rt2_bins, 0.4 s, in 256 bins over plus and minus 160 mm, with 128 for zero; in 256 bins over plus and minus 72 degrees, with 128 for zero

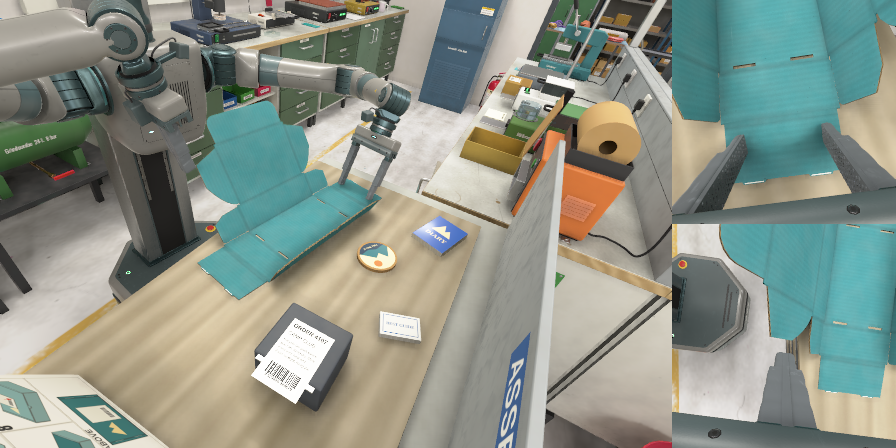R 508 -186 190, 1 26 -97, 100 -2 0, 0. L 671 223 29, -1 -43 -90, -100 1 0, 90. Base. Camera 1092 -506 584, -42 65 -64, 78 62 12

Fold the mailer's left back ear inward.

0 143 129 55 150 128 128 255 128 128 128 128 127 128 76 128 128 128
